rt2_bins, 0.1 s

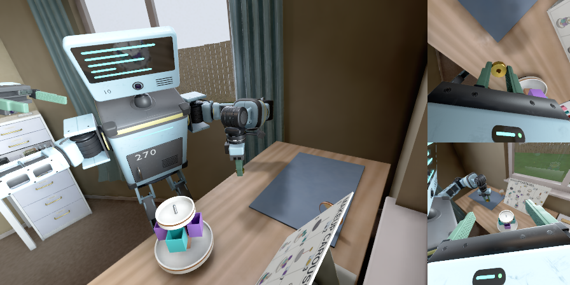R 342 -266 547, 48 81 -34, 87 -49 6, 110. L 460 215 192, 0 1 -100, 74 -67 0, 31. Base. Camera 965 -141 589, -81 42 -40, 51 85 -14

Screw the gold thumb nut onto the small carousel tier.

0 128 128 128 128 128 128 0 130 110 133 128 128 133 253 128 128 128
